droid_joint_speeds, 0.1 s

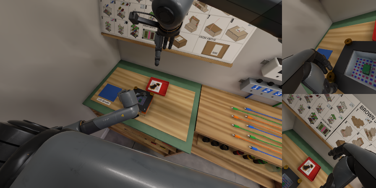R joints 96 44 -62 101 -111 94 -106, 503 48 453, 0 0 -100, 100 0 0, 96, tips 17 -13 122, 29 106 123, 6 107 125, -18 107 121. L joints 1 37 -45 122 -10 -98 97, 432 208 104, 0 -2 -100, -68 -73 1, 35, tips 16 -21 124, 26 -72 124, 6 -73 124, -13 -41 67. Torso joints 769. Base. Head 16 56. Camera 119 19 712, 54 15 -83, 28 -96 0

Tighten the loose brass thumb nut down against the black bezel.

[0.00, 0.01, 0.00, 0.01, 0.00, 0.00, 0.00, 0.00, 0.000, 0.000, 0.000, 0.000, 0.000, 0.000, 0.000, 0.000, 0.000, 0.000, 0.000, 0.000, 0.15, -0.52, 0.15, -0.35, -0.08, -0.60, 0.46, 0.64, 0.000, 0.000, 0.000, 0.000, 0.000, 0.000, 0.000, 0.000, 0.000, 0.000, 0.000, 0.000, -0.001, 0.000, 0.000, 0.00, 0.00, 0.00]
